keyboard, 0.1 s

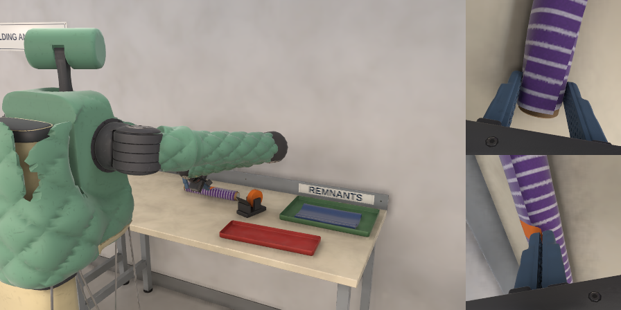R -128 740 1959, 36 66 65, -32 75 -58, 2. L -223 769 2066, 22 92 -31, -47 -18 -86, 44. Base. Camera 799, 0 28 96, 100 1 0

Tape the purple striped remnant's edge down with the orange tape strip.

R> d2 f1 w2 z2 L> d1 w2 k3 j2 x3
